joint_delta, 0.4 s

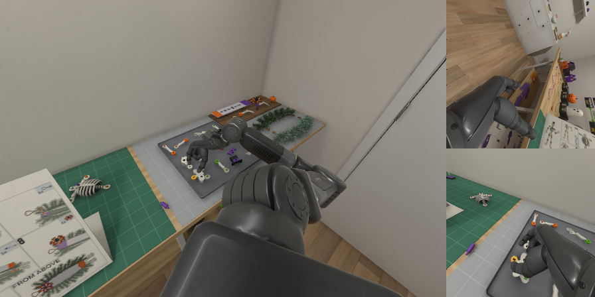R joints -43 41 57 127 75 -67 24, 276 -443 84, 16 43 -89, 93 -37 -1, 25, tips 15 19 125, 15 75 125, 6 43 75, -10 40 66, -21 39 60. L joints -19 33 38 111 21 -44 137, 403 608 102, 100 0 -6, 3 -82 57, 96, tips 15 12 123, 21 -106 124, 4 -106 125, -13 -107 122, -28 -104 102. Torso joints 317. Base. Head -69 41. Camera 30 -79 554, 25 -70 -66, -93 -36 2

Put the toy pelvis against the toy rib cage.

R504476454479472537464501t500500500i500500500m500500500r499500500l499500500 B500500500
